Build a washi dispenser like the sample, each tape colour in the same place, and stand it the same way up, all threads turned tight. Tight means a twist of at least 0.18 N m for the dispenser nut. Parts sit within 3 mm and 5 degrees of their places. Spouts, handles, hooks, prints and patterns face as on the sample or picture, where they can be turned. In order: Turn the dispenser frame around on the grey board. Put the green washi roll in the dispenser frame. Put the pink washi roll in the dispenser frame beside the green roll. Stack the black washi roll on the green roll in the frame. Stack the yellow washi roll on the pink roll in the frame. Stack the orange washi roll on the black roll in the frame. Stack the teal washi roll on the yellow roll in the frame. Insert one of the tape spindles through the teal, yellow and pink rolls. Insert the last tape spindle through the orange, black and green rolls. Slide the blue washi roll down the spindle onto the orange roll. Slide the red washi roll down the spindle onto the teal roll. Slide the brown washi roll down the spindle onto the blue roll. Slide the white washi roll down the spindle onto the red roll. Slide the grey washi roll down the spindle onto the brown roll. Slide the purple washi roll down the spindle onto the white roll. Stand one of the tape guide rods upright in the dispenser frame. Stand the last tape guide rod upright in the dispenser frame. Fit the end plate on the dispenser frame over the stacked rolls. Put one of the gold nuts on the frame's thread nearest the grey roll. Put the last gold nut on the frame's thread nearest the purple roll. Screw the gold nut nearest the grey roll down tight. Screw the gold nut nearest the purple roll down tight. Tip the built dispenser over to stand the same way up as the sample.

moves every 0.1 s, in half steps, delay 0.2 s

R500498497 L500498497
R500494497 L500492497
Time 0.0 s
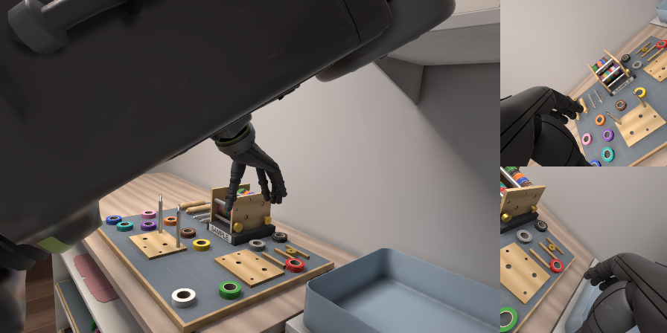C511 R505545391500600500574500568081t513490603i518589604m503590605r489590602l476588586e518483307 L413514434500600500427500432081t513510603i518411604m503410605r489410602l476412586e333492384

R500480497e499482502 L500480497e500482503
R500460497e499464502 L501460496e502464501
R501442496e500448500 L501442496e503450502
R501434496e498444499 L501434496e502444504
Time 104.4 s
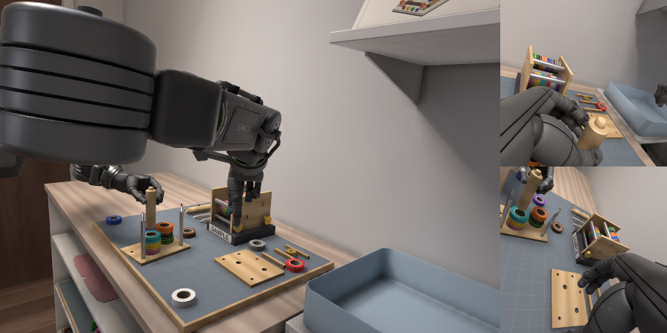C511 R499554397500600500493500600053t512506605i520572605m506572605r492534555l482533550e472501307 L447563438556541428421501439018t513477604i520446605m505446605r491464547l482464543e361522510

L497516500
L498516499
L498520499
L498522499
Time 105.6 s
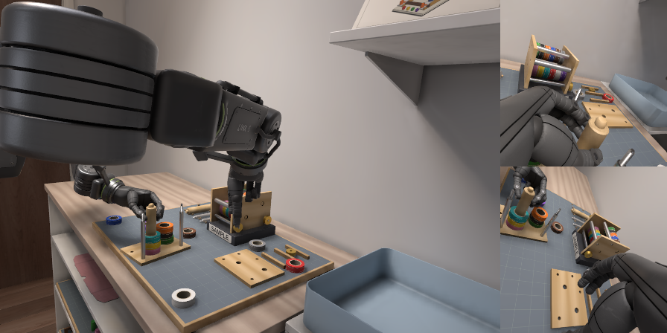C511 R499554397500600500493500600053t512506605i520572605m506572605r492534555l482533550e472501307 L447574438555544429421502439018t513477604i520446605m505446605r491464547l482464543e362528508

L497512500
L497510500
L497510500
L497510500
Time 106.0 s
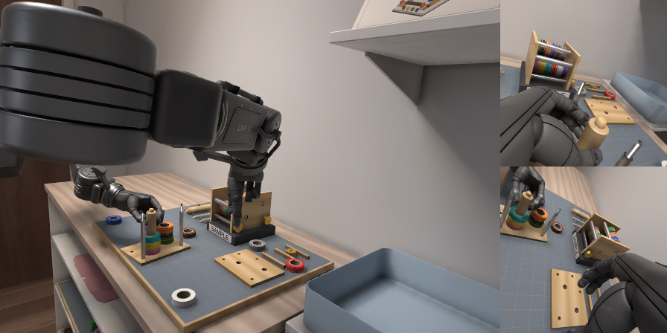C511 R499554397500600500493500600053t512506605i520572605m506572605r492534555l482533550e472501307 L447576438555545429421502439018t513477604i520446605m505446605r491464547l482464543e362529507

L497508500
L497506500
hold
hold
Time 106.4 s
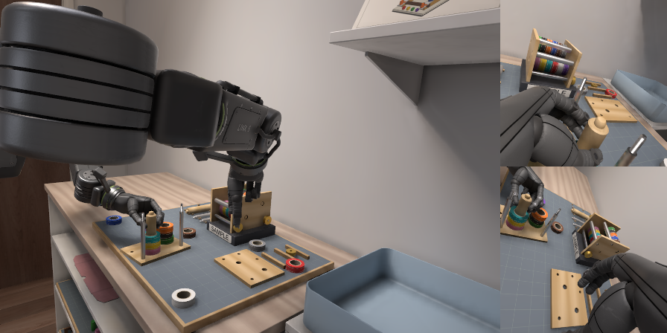C511 R499554397500600500493500600053t512506605i520572605m506572605r492534555l482533550e472501307 L447578438555545429421502439018t513477604i520446605m505446605r491464547l482464543e361530507

hold
Lt500491498i499504499m500505498
Lt500497500i500501500m500502500
Lt500501500i500499500m500499500
Lt500501500i500499500m500499500
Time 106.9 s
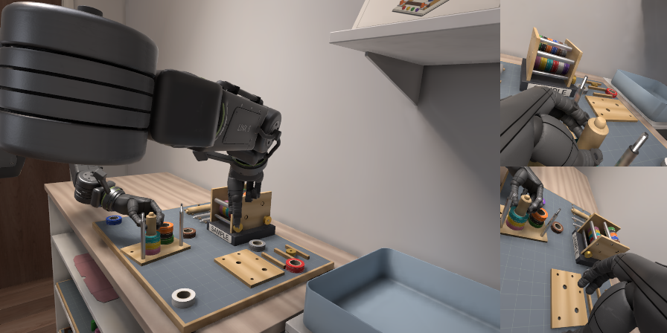C511 R499554397500600500493500600053t512506605i520572605m506572605r492534555l482533550e472501307 L447578438555545429421502439019t513477605i520446605m505446605r491464547l482464543e361530507

Lt500501500i500498500m500498500
Lt500502500i500497500m500497500
Lt500505500i500494500m500494500r500501501l500501501
Lr500501504
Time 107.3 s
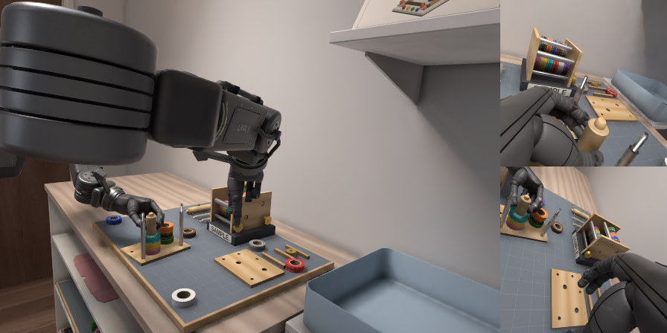C511 R499554397500600500493500600053t512506605i520572605m506572605r492534555l482533550e472501307 L447578438555545429421502439023t513479605i520444605m505444606r491464547l482464543e361530507

Li500496500r500501503l500502504
Lr500501506l500501503
Ll501501505
hold
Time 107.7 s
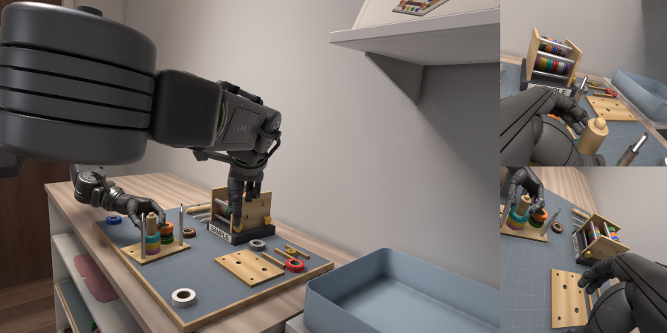C511 R499554397500600500493500600053t512506605i520572605m506572605r492534555l482533550e472501307 L447578438555545429421502439033t513484605i520438605m505438606r491465550l482466545e361530507

Lr500500502l501501503
hold
Ll500500501
L495498504
L490494507
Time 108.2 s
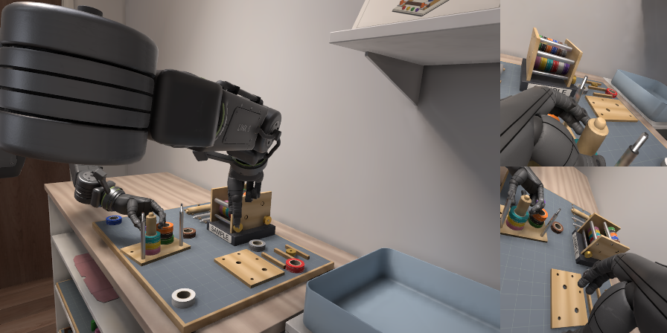C511 R499554397500600500493500600053t512506605i520572605m506572605r492534555l482533550e472501307 L447578438555545429421502439033t513484605i520438605m505438606r492466555l482467550e361530507

L481490519
L476486527
L475484531
L479486529501502498500
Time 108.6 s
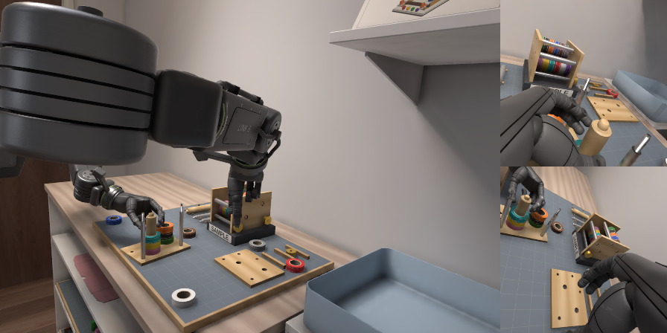C511 R499554397500600500493500600053t512506605i520572605m506572605r492534555l482533550e472501307 L445577440555545430421502439033t513484605i520438605m505438606r492466555l482467550e358529508

L489488532510508497500
L499492536517514497500
L506494546527520497500
L513496554535526496500
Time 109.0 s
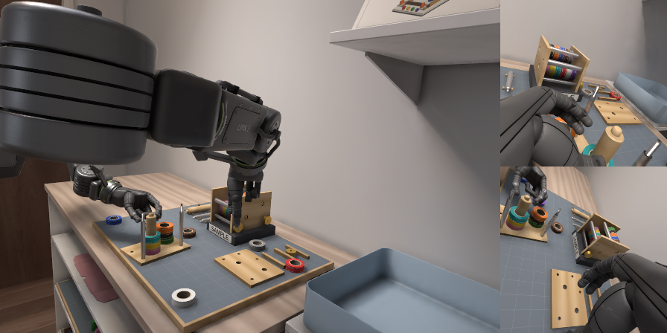C511 R498554397500600500493500600053t512506605i520572605m506572605r492534555l482533550e472501307 L443575445553547430419505442033t513484605i520438605m505438606r492466555l482467550e354525510

L514496559541530495500
L517496562542530496500
L516494563542530496500
L517494562542530496500
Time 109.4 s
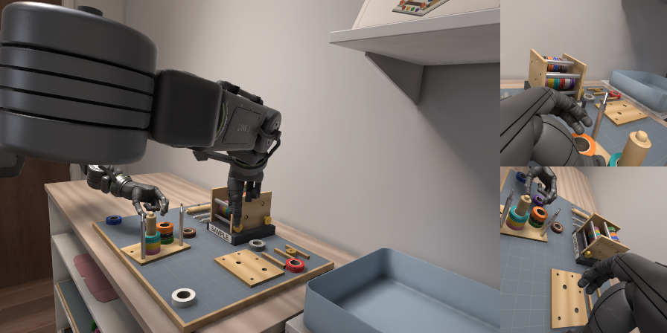C511 R498554397500600500493500600053t512506605i520572605m506572605r492534555l482533550e472501307 L445575454544560433411517457033t513484605i520438605m505438606r492466555l482467550e353518513

L517496562542530496500
L517496562544532495500
L515496561544532495500
L514496562544530495500
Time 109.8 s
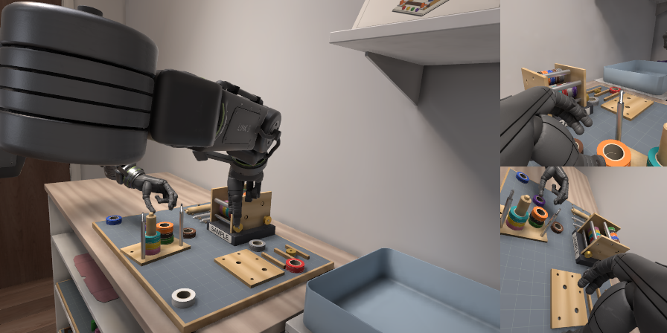C511 R498554397500600500493500600053t512506605i520572605m506572605r492534555l482533550e472501307 L448575464535573442406527477033t513484605i520438605m505438606r492466555l482467550e354512514

L514496562542530496500
L514496562542530496500
L515496561542530496500
L515498561542530496500
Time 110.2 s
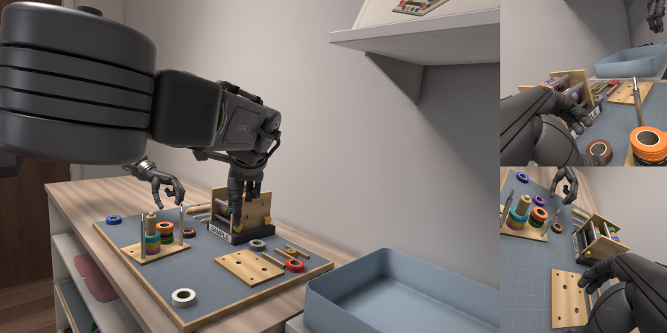C511 R498554397500600500493500600053t512506605i520572605m506572605r492534555l482533550e472501307 L450575474528585455405532501033t513484605i520438605m505438606r492466555l482467550e352513514

L515498561544530495500
L517498559544530495500
L515498558544530495500
L515498558542532496500
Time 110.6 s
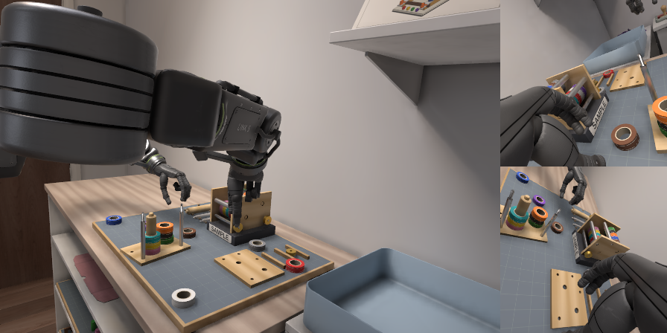C511 R498554397500600500493500600053t512506605i520572605m506572605r492534555l482533550e472501307 L453575484524593471408532524033t513484605i520438605m505438606r492466555l482467550e353515513

L514498559542532496500
L514498559542532496500
L514498559544530495500e524492498
L514498559544530495500e531490498
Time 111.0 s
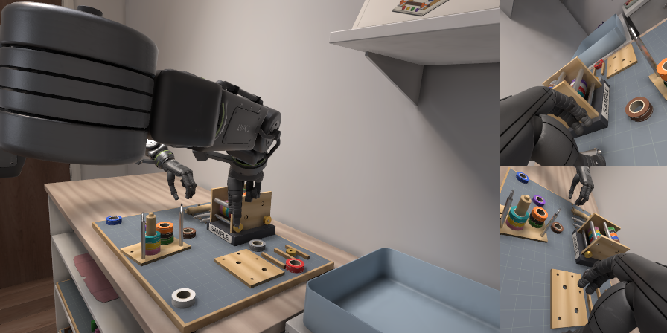C511 R498554397500600500493500600053t512506605i520572605m506572605r492534555l482533550e472501307 L456575494523597489415525547033t513484605i520438605m505438606r492466555l482467550e356516513

L515498558544530495500
L512502558542530496500
L512522555541530495500
L511544553540528497500
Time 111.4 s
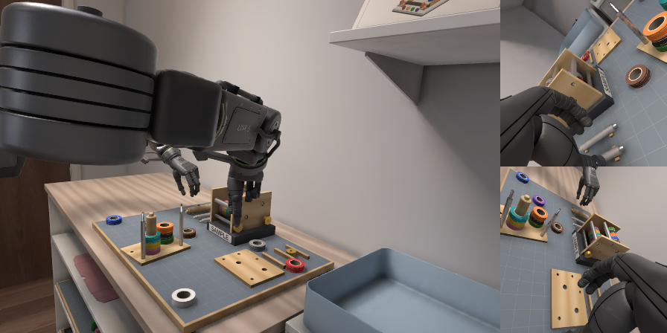C511 R498554397500600500493500600053t512506605i520572605m506572605r492534555l482533550e472501307 L458575504526596508425514565033t513484605i520438605m505438606r492466555l482467550e360515512

L508558543532522496500
L506556532524516498500
L501538518514510498500
L500520510
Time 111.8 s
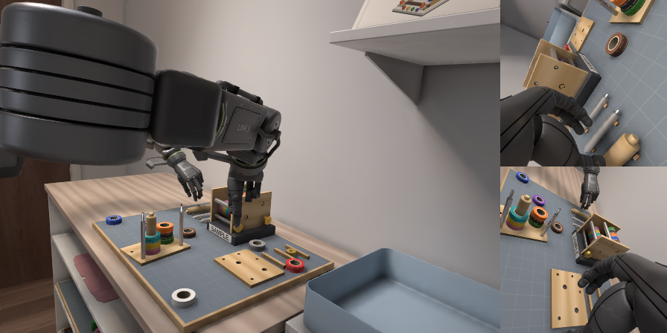C511 R499554397500600500493500600053t512506605i520572605m506572605r492534555l482533550e472501307 L461583512530593522435503576033t513484605i520438605m505438606r492466555l482467550e365519510

hold
hold
hold
hold
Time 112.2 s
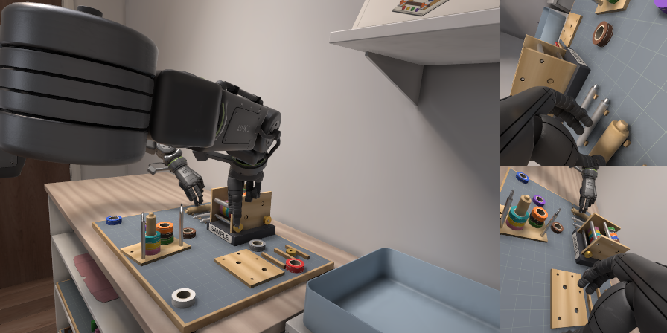C511 R498554397500600500493500600053t512506605i520572605m506572605r492534555l482533550e472501307 L461586514531592524437501578033t513484605i520438605m505438606r492466555l482467550e366521509

L498508499
L498518499
L498532499502500501500
L498540499
L497536500
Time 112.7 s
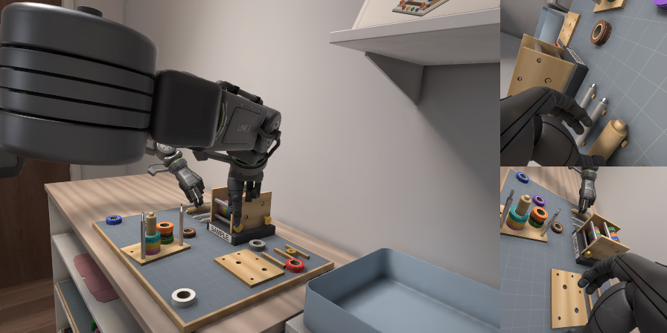C511 R498554397500600500493500600053t512506605i520572605m506572605r492534555l482533550e472501307 L461588514531592524437500578033t513484605i520438605m505438606r492466555l482467550e366522509

L498524499
L496512499
hold
hold
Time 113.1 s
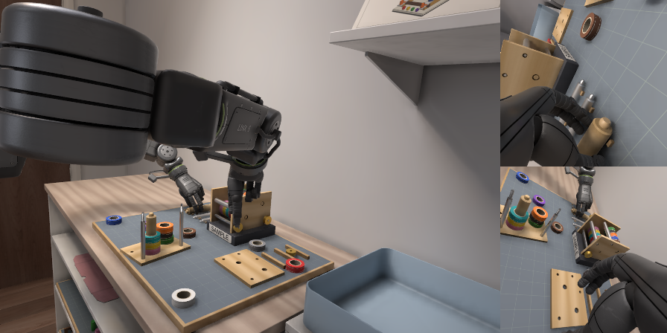C511 R499554397500600500493500600053t512506605i520572605m506572605r492534555l482533550e472501307 L461593514530592525437500578033t513484605i520438605m505438606r492466555l482467550e368525507

L498500499
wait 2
L497498500t500494500i500505500m500506500
hold
Lt500494500i500505500m500506500
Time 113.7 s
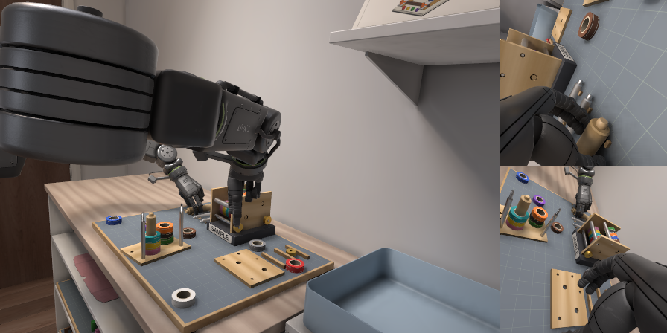C511 R499554397500600500493500600053t512506605i520572605m506572605r492534555l482533550e472501307 L461593513530592525437500578033t513484605i520438605m505438606r492466555l482467550e368525507

Lt500495500i500505500m500506500
Lt500495500i500505500m500506500
Lt499500499i500503500m500501499
Lt500494498i499502499m500503498
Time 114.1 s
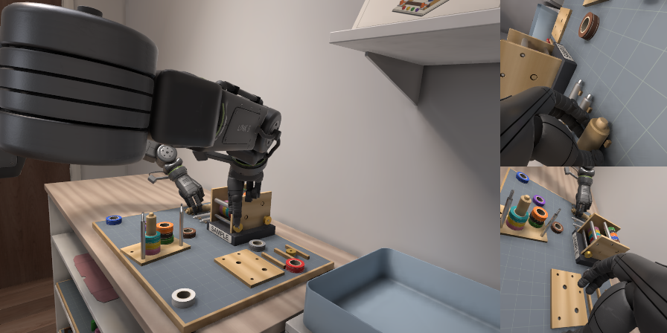C511 R498554397500600500493500600053t512506605i520572605m506572605r492534555l482533550e472501307 L461593514530592525437500578021t513478605i520444606m505445606r492466555l482467550e368525507

Lt500489497i499504499m500505497r500500498l500500498
Lt501486496i499505498m500507497
Lr500500497l501500498
Lt501488497l501499498
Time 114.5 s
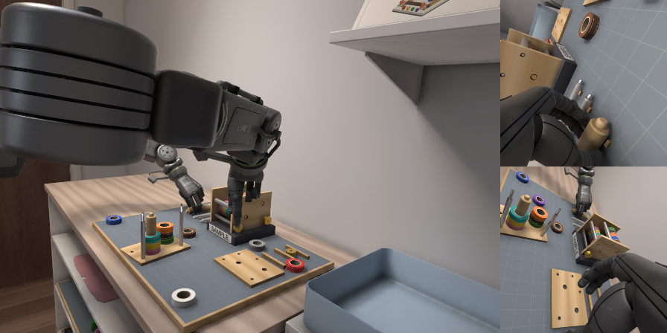C511 R499554397500600500493500600053t512506605i520572605m506572605r492534555l482533550e472501307 L461593514530592525437500578019t513477604i520445605m505445606r492466554l482467549e368525507

Lt501490498r500500498
L498496499t500492498i500504499m500506498r500500498l500500498
L498488499r500500498l500500498e500488503
L498476496497498500500r500500498e500480507
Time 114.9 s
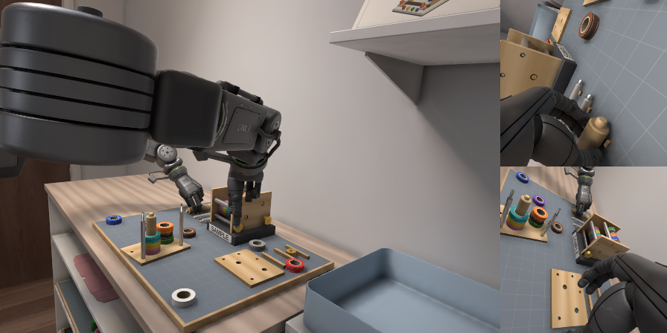C511 R498554397500600500493500600053t512506605i520572605m506572605r492534555l482533550e472501307 L461593514530592525437500578019t513477604i520445605m505445605r492466552l483466547e368525507

L495460489493498503500r500500498l500500498
L494438478484494508500
L494416464477490515500
L492398453468488521500t501491498r500499499l500499499
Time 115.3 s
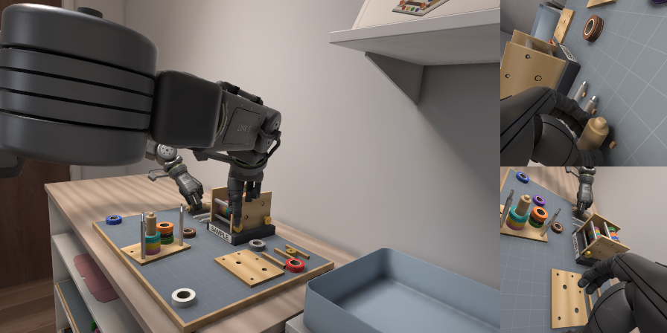C511 R498554397500600500493500600053t512506605i520572605m506572605r492534555l482533550e472502307 L461589513529593523436501577019t513477604i520445605m506445605r492466549l482466544e367521509

L491388444461486523500t501490497m499506498e503438512
L491384441458484524500t501489497i499504499m499507498r500499499e507440510
L490384439457484525500t501487497i499505499r500499499l500499499
L490396439456484527500
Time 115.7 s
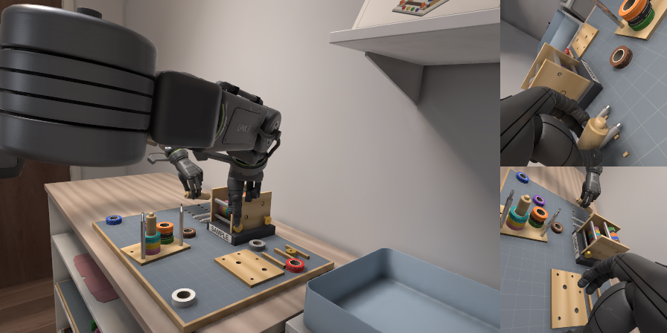C511 R498554397500600500493500600053t512506605i520572605m506572605r492534555l482533550e472502307 L460574505518598509431506572019t513477604i520445605m505445606r492465548l482466543e366512511

L490418439456484527500m500507497
L490444439456484527500r500499499
L490470439457484525500
L490486439457484525500
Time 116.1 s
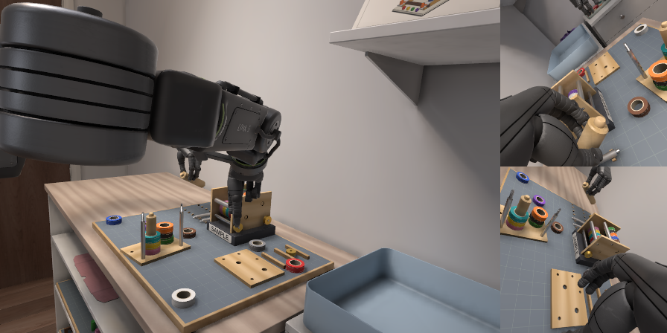C511 R498554397500600500493500600053t512506605i520572605m506572605r492534555l482533550e472501307 L458559495504599486423512563018t514476605i520445605m505446606r492465547l482465543e367506512

L490498439457484525500t500492498i499503499m499505498
L490500439456484527500e509518494
L489502437456482527500e511520495
L489502437457482525500i500504499e505520496
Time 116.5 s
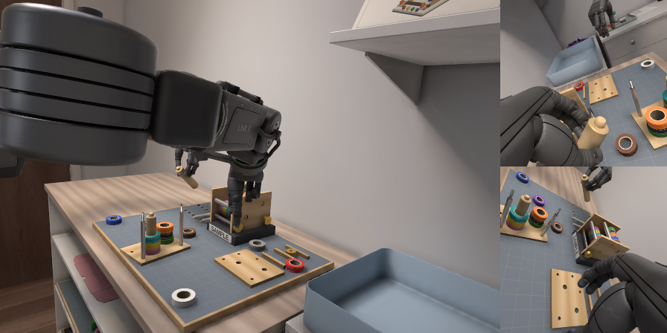C511 R499554397500600500493500600053t512506605i520572605m506572605r492534555l482533550e472501307 L456556484492593463416514553019t514477605i520445605m505446606r492464547l482465542e369509511

L487502439457482525500e498526496
L489504440455484524500e499530494
L487504439455484524500e497542493
L489504437457484525500e494548491
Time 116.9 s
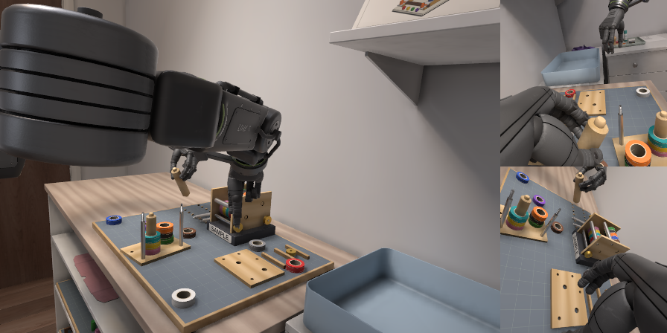C511 R499554397500600500493500600053t512506605i520572605m506572605r492534555l482533550e472501307 L455556474484580442410512541019t514477605i520445605m505446606r492464547l482465542e369512511

L489504437457484525500e491558489
L487502439457484525500e488562486
L488504442458484524500t499491497e485566484
L489514447463486520500e486562482
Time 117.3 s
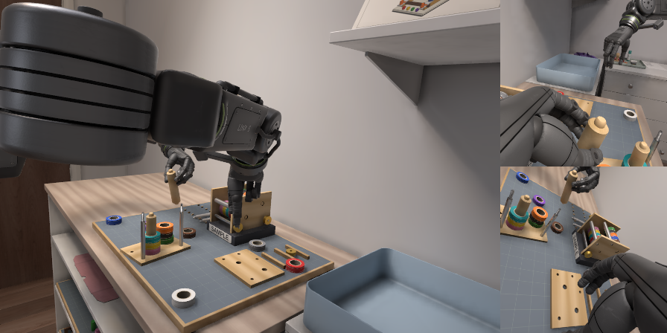C511 R499554397500600500493500600053t512506605i520572605m506572605r492534555l482533550e472501307 L453556463480561423405507530019t514477605i520445605m505446606r492464547l482465542e367520509

L491532459471488516500
L493538473482492511500
hold
L496514495496498502500
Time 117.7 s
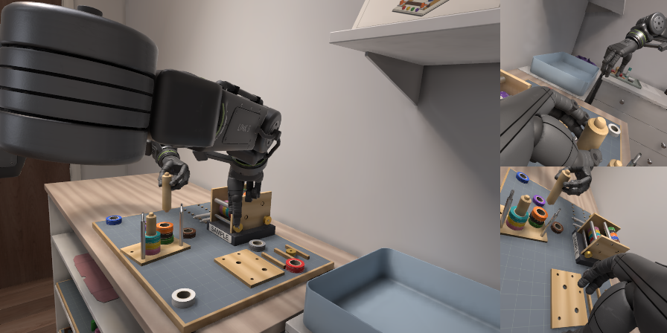C511 R498554397500600500493500600053t512506605i520572605m506572605r492534555l482533550e472501307 L452559455480542412403501522019t513477604i520445605m505445606r492464547l482465542e365529506

L497504498
hold
hold
L497502500
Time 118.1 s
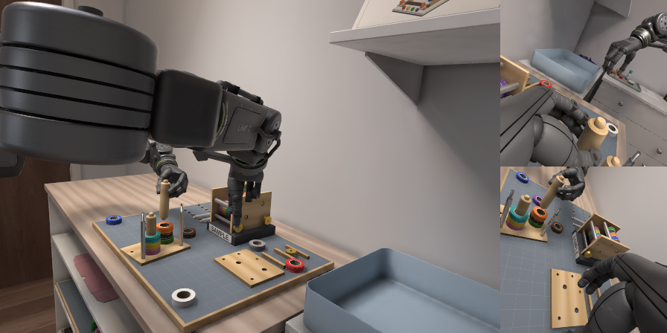C511 R499554397500600500493500600053t512506605i520572605m506572605r492534555l482533550e472501307 L452562454481539410402500521019t512477604i520445605m505445606r492464547l482465542e365531506

L497506500501500498500
L497512500502500497500
L496518499506500495500
L496518499
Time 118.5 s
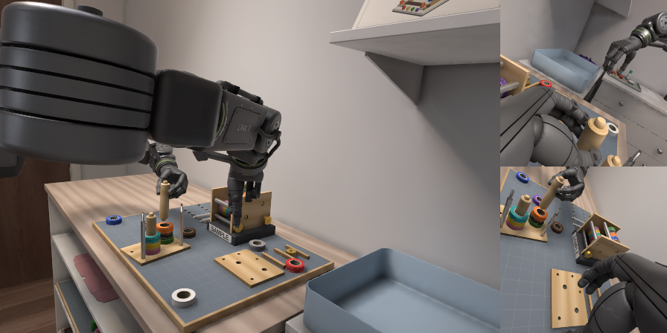C511 R499554397500600500493500600053t512506605i520572605m506572605r492534555l482533550e472501307 L452563454481540410402501521019t512477604i520445605m505445606r492464547l482465542e365531506

L497516500505500496500
L497516500t501492498l500500501
L497518500
L497520500
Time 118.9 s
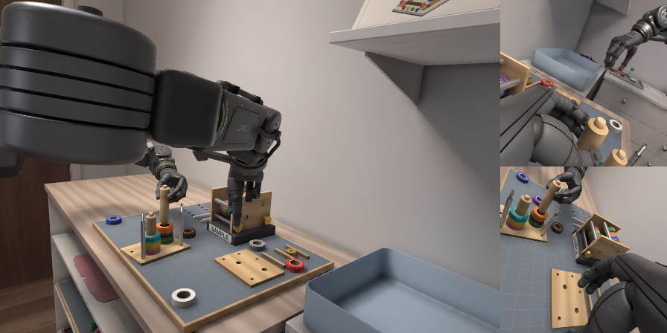C511 R498554397500600500493500600053t512506605i520572605m506572605r492534555l482533550e472501307 L452566454482543411402502521019t513477604i520445605m505445606r492464547l482465543e365532505

L497522498
L497522498
L498522499
L500518500
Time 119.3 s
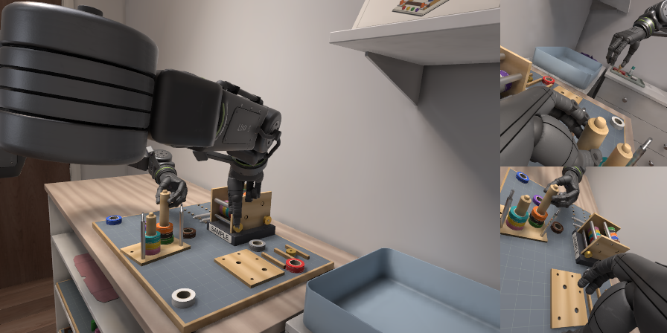C511 R499554397500600500493500600053t512506605i520572605m506572605r492534555l482533550e472501307 L451569453482543411402502521019t513477604i520445605m505446606r492464547l481465543e365534504

L500516500
L500514500
L498512499
L498514499
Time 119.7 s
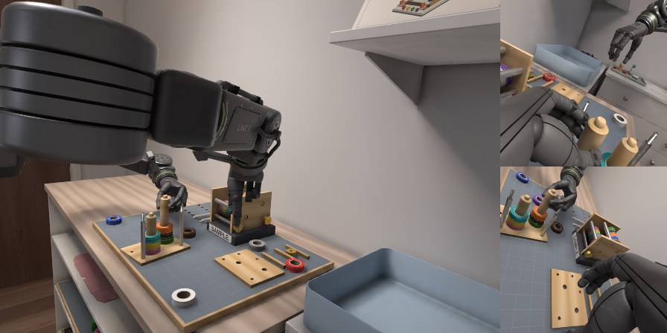C511 R499554397500600500493500600053t512506605i520572605m506572605r492534555l482533550e472501307 L452572453482543411402502521019t513477604i520445605m505446606r492464547l481465543e366536503

L497516500
L496514502
L494510501
L494506501
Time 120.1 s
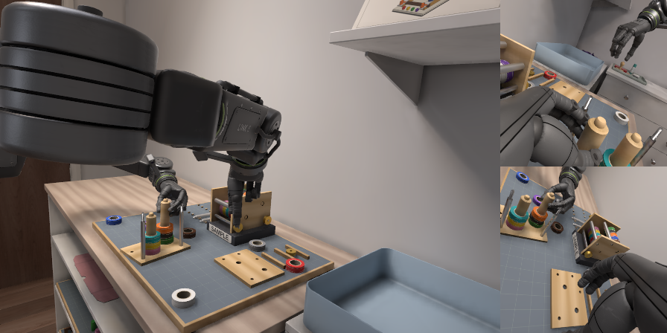C511 R499554397500600500493500600053t512506605i520572605m506572605r492534555l482533550e472501307 L452575453482543411402502521019t513477604i520445605m505446606r492464547l481465543e366537502

hold
L496506499
L497508500
L497510500
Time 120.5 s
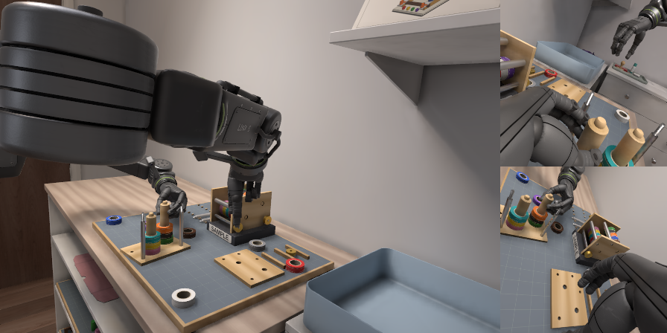C511 R499554397500600500493500600053t512506605i520572605m506572605r492534555l482533550e472501307 L452576454482543412402502521019t513477604i520445605m505446606r492464547l481465543e366538502

L497510500
L497508500
L497506500
hold
